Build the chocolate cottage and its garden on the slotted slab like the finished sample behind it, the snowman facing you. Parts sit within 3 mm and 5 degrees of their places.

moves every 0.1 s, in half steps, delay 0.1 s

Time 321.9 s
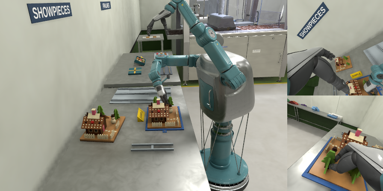C523 R532671596541591492487498401000t515537624i516554626m506544566e528620693 L520553598494600499597506522096t515512623i521394624m504394625e589561585

R500504500
hold
hold
R500502500498498500500
R500502500498496500500
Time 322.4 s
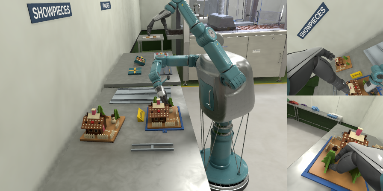C523 R532672596541591492487498401000t515537624i516554626m506544566e528621693 L520553598494600499597506522096t515512623i521394624m504394625e589561585

R500504500
R500504500500498500500
R500508500
R500508500
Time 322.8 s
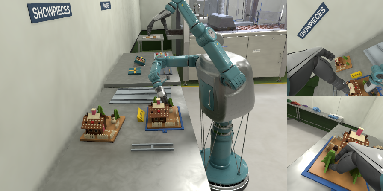C523 R532673596541591492489497401000t515537624i516554626m506544566e528622693 L520553598494600499597506522096t515512623i521394624m504394625e589561585

R500508500
hold
R500502500
hold
